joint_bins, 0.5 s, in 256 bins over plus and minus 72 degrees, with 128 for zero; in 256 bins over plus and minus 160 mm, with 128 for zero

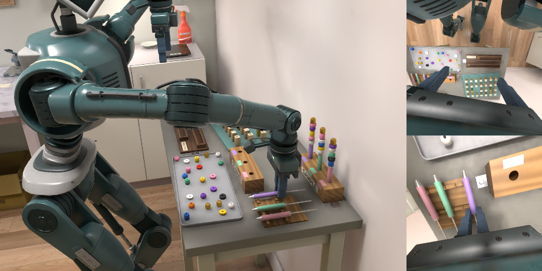R joints 95 20 -122 67 -72 67 31, 556 -147 825, -3 -1 -100, -19 98 0, 11. L joints 135 49 -90 132 -45 95 -95, 245 153 1125, 0 0 -100, 0 100 0, 110. Torso joints 362. Base. Camera 423 -1051 1478, -6 88 -47, 100 4 -6

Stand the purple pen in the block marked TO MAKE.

134 134 130 139 130 124 123 15 128 128 128 128 128 128 128 255 129 128 128 128
